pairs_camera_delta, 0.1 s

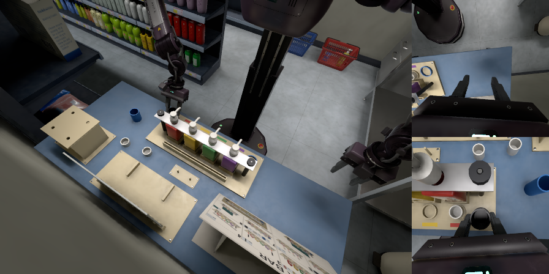R -152 -117 847, -21 78 60, -90 -39 20, 42. L 435 121 580, -4 53 84, 73 60 -34, 51. Base. Camera 719, 4 -54 -84

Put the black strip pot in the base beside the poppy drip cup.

R: position x=-1 y=+6 z=+11 rotation rx=+0.0 ry=+0.0 rz=-0.1 grip=+14 | L: position x=+0 y=+0 z=+0 | base forward=+0 left=+0 turn_left=+0.0
